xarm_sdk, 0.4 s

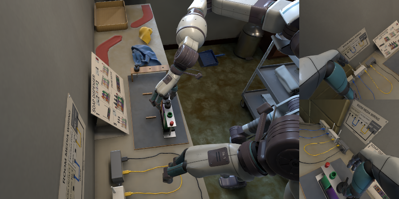R 620 -35 207, 0 0 -100, 83 56 0, 67, tips 21 14 153, 34 101 154, 9 101 154. L 566 414 513, 0 0 -100, -100 0 0, 119, tips 21 13 152, 30 -130 154, 6 -130 154. Base. Camera 685 579 1054, 1 -59 -81, -100 -2 0
right.set_servo_cartesian([620.2, -35.5, 207.0, 180.0, -0.1, 124.0])
right.set_gripper_position(478)
right.move_thumb(20.7, 13.6, 152.9)
right.move_index(34.1, 100.7, 154.4)
right.move_middle(9.0, 101.3, 154.4)
left.set_servo_cartesian([566.2, 413.8, 513.0, 179.9, -0.1, -90.0])
left.set_gripper_position(850)
left.move_thumb(21.4, 13.5, 151.9)
left.move_index(29.9, -129.6, 153.6)
left.move_middle(5.8, -130.1, 154.5)
base.move(0.0, 0.0, 0.0)

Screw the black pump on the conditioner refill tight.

right.set_servo_cartesian([600.6, -53.1, 206.5, 180.1, -0.1, 123.7])
right.set_gripper_position(474)
right.move_thumb(20.8, 14.1, 153.0)
right.move_index(34.1, 100.5, 154.4)
right.move_middle(8.9, 101.0, 154.3)
left.set_servo_cartesian([566.3, 413.7, 513.1, 179.9, 0.0, -90.0])
